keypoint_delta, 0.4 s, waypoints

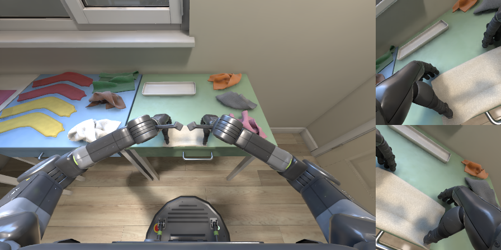R 74 515 325, -15 99 3, 1 -3 100, 94, tips 15 -9 124, 21 100 126, 4 101 125, -13 100 121, -27 98 106. L -91 515 329, 14 99 4, 0 4 -100, 90, tips 15 7 124, 21 -98 125, 4 -98 125, -13 -99 122, -27 -95 107. Base. Head 0 48. Camera 1290, 0 82 58, 100 0 0

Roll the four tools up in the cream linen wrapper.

R501482498507500526498500475t500519503i500493502m500494500r500495500l500499501 L501495500497499504497500495t500496498i500499500m500500500r500500500l499497498 B500500500 E501500
